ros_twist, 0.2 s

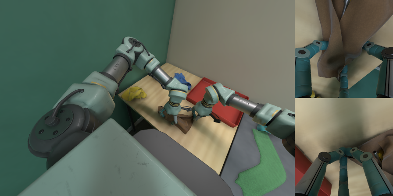R 522 3 18, 0 -1 -100, -56 83 0, 1, tips 0 -1 147, 3 8 147, -13 6 144. L 419 141 19, 1 0 -100, -55 -84 -1, 69, tips 0 47 147, 36 -21 147, -34 -19 147. Base. Camera 86 50 590, 49 41 -77, 64 -77 0

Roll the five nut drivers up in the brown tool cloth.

right_twist: {linear: {x: 0.000, y: 0.000, z: 0.000}, angular: {x: 0.00, y: 0.00, z: 0.00}}
right_gripper: {position: 0.002}
right_thumb: {thumb_x: 0.000, thumb_y: 0.000, thumb_z: 0.000}
right_index: {index_x: 0.000, index_y: 0.000, index_z: 0.000}
right_middle: {middle_x: 0.000, middle_y: 0.000, middle_z: 0.000}
left_twist: {linear: {x: -0.007, y: -0.002, z: 0.000}, angular: {x: 0.00, y: 0.00, z: 0.00}}
left_gripper: {position: 0.066}
left_thumb: {thumb_x: 0.000, thumb_y: 0.000, thumb_z: 0.000}
left_index: {index_x: 0.000, index_y: 0.000, index_z: 0.000}
left_middle: {middle_x: 0.000, middle_y: 0.000, middle_z: 0.000}
cmd_vel: {linear: {x: 0.000, y: 0.000}, angular: {z: 0.00}}
